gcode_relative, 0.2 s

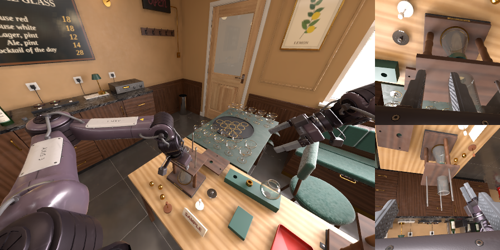R 635 -58 453, -12 70 -71, -98 -17 0, 110. L 463 265 281, 35 -3 -94, 9 100 0, 32. Base. Head 30 33. Camera 133 47 768, 72 42 -55, 51 -86 0

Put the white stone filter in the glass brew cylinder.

T1 G91 G1 X0.3 Y-0.3 Z-0.2
T2 G91 G1 X-11.3 Y-30.1 Z-36.1 A0.2 B4.2 C1.8 S32.2
